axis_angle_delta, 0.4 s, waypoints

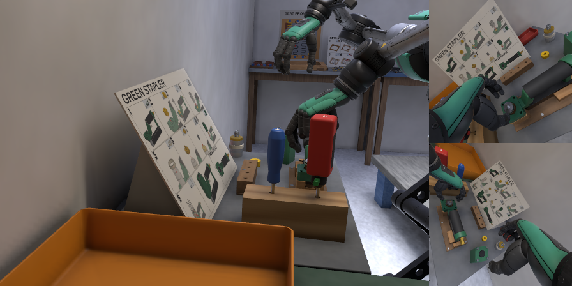R 426 -214 1065, -1 -1 -100, 94 34 -2, 63, tips 15 8 124, 21 86 125, 4 86 125, -12 86 122, -28 88 109. L 471 50 925, 0 0 -100, -96 29 0, 43, tips 15 -18 124, 24 -76 125, 6 -76 125, -10 -40 66, -21 -39 60. Base. Camera 805 917 1186, -13 -95 -27, -99 13 2

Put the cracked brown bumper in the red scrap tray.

right position: 0.0 0.0 0.0; thumb: 0.0 0.0 0.0; index: 0.0 0.0 0.0; ring: 0.0 0.0 0.0
left position: 0.1 0.1 -3.8; rotation: -0.36 -0.88 0.30 0.1; gripper: 4.3; thumb: 0.0 0.0 0.0; index: 0.0 0.0 0.0; middle: 0.0 0.0 0.0; little: 0.0 0.0 0.0
